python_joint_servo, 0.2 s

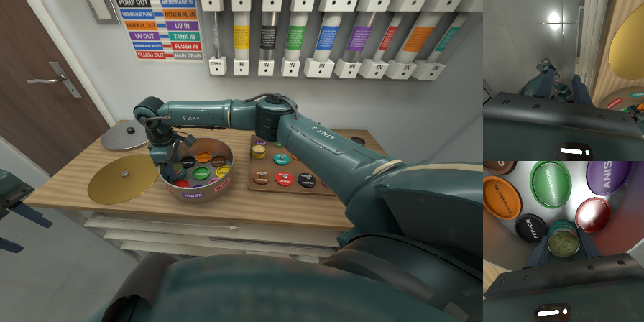R joints 85 6 -89 65 -94 88 -8, 533 1 851, 0 0 -100, -92 39 0, 55. L joints 130 60 -125 120 -73 82 -82, 383 265 950, -1 0 -100, 71 -70 0, 36. Torso joints 321. Base. Head -26 44. Camera 103 -36 1252, 64 -31 -70, -44 -90 0
right.servo_j([1.486, 0.111, -1.555, 1.128, -1.647, 1.542, -0.148])
right.gripper.move(0.055)
left.servo_j([2.270, 1.049, -2.184, 2.087, -1.270, 1.425, -1.440])
left.gripper.move(0.036)
torso.move(0.321)
base.move(0.000, 0.000, 0.000)
head.move(-0.455, 0.772)

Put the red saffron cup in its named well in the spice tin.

right.servo_j([1.491, 0.111, -1.552, 1.129, -1.644, 1.548, -0.147])
right.gripper.move(0.065)
